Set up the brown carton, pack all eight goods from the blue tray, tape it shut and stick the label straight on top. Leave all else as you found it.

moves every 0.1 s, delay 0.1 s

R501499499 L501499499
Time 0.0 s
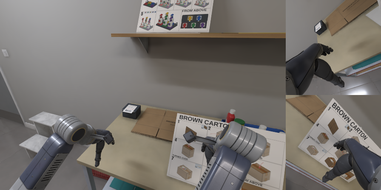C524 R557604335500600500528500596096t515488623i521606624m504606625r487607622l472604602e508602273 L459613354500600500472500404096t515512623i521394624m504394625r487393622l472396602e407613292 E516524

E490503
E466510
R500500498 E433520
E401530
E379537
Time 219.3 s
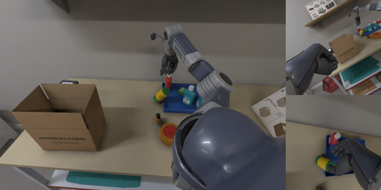C541 R526600419473594477546533582038t514521624i521576625m505572624r487577621l473574609e562569342 L374568233529586541485547413000t515459623i522449625m505451625r487449622l472447609e401582152 E455541

R453483480503492504500
R476490489
hold
hold
R501500499500500500500
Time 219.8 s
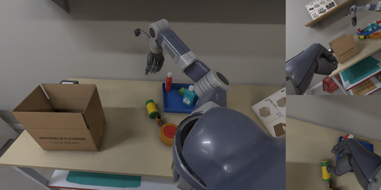C541 R508593411471593478536532588044t515517624i521577625m504576625r487577621l473579609e560569343 L374568233529586542485547413000t515459623i522449625m505451625r487449622l472447609e401582152 E455541

hold
Rt500498500i500502500m500503500r500502500l500502500
R502502496502492500500t500489500i500510500m500511500r500510500l500511500
R503505492504482500500t500481500i500518500m500519500r500517500l500517497
R504506490505478500500r500515500
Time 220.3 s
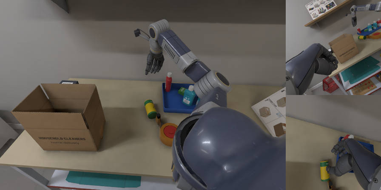C541 R508594410472593478532531590051t515514625i521580625m504580625r487581621l472584610e561570342 L374568233529586542485547413000t515459623i522449625m505451625r487449622l472447609e401582152 E455541

R504506489506477500500r500509500l500506498
R504506488506477500500i500503500e515511489
R503506488506478500500i500501500
R503507489506478500500
R503507490507477500500
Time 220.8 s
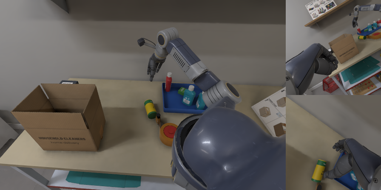C541 R510598405482596478491520597082t515498624i521596625m504595625r487596622l472597606e568577337 L374568233529586542485547413000t515459623i522449625m505451625r487449622l472447609e401582152 E455541

R503507490507477500500
R503507489507478500500
R504508489507478499500e508511489
R503508490508478499500e507510490
R503509490508478500500e506511490
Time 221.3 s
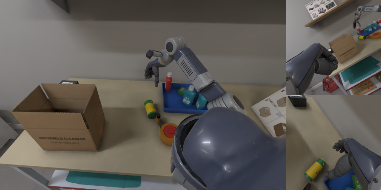C541 R511602400491599486450508587082t515498624i521596625m504595625r487596622l472597606e573585331 L374568233529586542485547413000t515459623i522449625m505451625r487449622l472447609e401582152 E455541

R502509490508478500500
R502510490508478499500
R503510490509478499500
R502511489509478499500
R502512488509479499500
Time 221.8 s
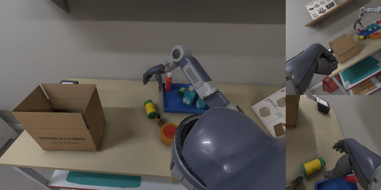C541 R513608395496600499419497559082t515498624i521596625m504595625r487596622l472597606e575592325 L374568233529586541485547413000t515459623i522449625m505451625r487449622l472447609e401582152 E455541

R502513488510479499500
R502514487511479498500e503513487
R502516486512480498500e504512486
R502517486512480498500
R502519487512480497500
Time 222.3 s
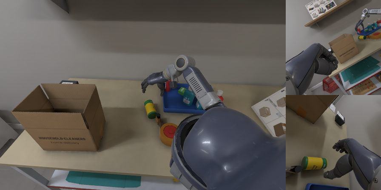C541 R513616390496598518403492522082t515498624i521596625m504595625r487596622l472597606e577599318 L374568233529586541485547413000t515459623i522449625m505451625r487449622l472447609e401582152 E455541

R502520488513481496500
R502522490513481496500
R501523492513481495500
R501515495509487497500
R501505498
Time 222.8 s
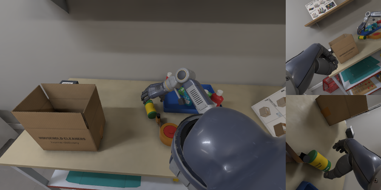C541 R514627385492592539401499484082t515498624i521596625m504595625r487596622l472597606e576607310 L374568233529586542485547413000t515459623i522449625m505451625r487449622l472447609e401582152 E455541

hold
hold
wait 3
R502500500
hold
hold
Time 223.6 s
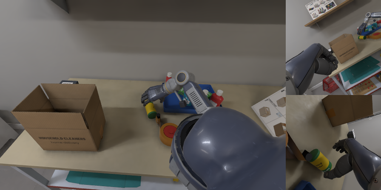C541 R514628385491591542402500479082t515498624i521596625m504595625r487596622l472597606e576608309 L374568233529586542485547413000t515459623i522449625m505451625r487449622l472447609e401582152 E455541

hold
R500514502e499502499
R499528505
R499534505
R498534505
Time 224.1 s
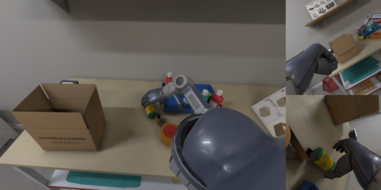C541 R513636386491591541402499479082t515498624i521596625m504595625r487596622l472597606e575610308 L374568233529586542485547413000t515459623i522449625m505451625r487449622l472447609e401582152 E455541

R498530505
R499523505t500504500i500495500m500495500r500496500l500499501
R501512503t500512500i500487500m500488500r500488500l500492503
Ri500487500m500488500r500488500l500490503
Rt500511500i500488500m500488500r500488500l500488501
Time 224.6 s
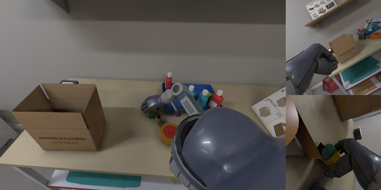C541 R513649389491591541402500479066t515506625i521586625m504587625r487588622l473590609e571614307 L374568233529586542485547413000t515459623i522449625m505451625r487449622l472447609e401582152 E455541

Rt500510500i500495500m500495500r500495500l500491500
R500500500t500503500i500499500m500495500r500495500
Rt500504500i500496500m500498500r500494500l499497499
Rt501519497i500488499m500494499r500495500
Rt503535492i499481497m500491498
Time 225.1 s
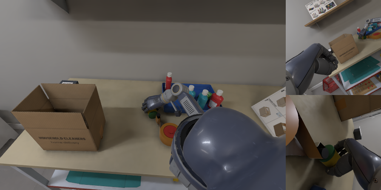C541 R513649389491591541402500479053t515512625i521580625m504580625r487578622l473578609e571614307 L374568233529586542485547413000t515459623i522449625m505451625r487449622l472447609e401582152 E455541

Rt503539489i499481496m500490497r500495499
R501498500i499478495m500487497l500498500
R500493501t502533491i500480496l500496500
R500487502t501528493i500482497m500489498
R500477502t499523496i500486498m500492499r501497500e506488509
